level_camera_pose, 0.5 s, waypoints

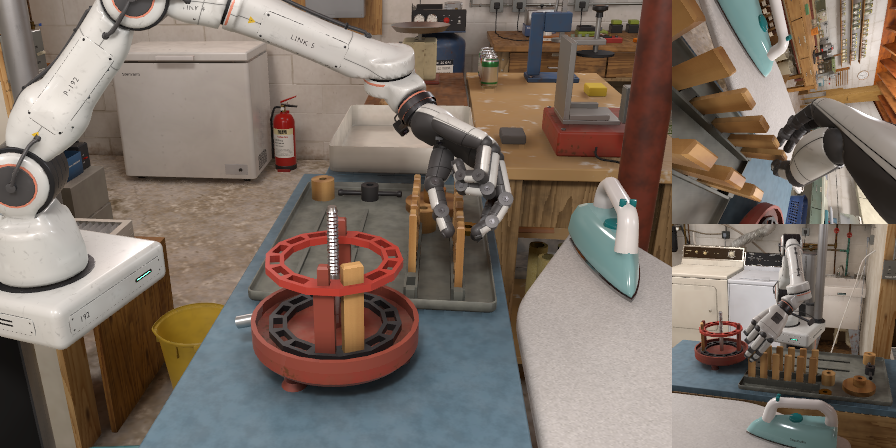R 189 409 979, -11 79 -60, 98 -1 -20, 24, tips 21 44 177, 34 89 178, 9 89 178, -14 57 94, -30 55 85. Base. Camera 538, -1 38 93, 100 2 0
R547602495489579440598499480024t500500500i500500500m500500500r500500500l500500500 B500500500

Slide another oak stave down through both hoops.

R547602495488580441598500480000t500510500i500489500m500490500r500501500 B501500500
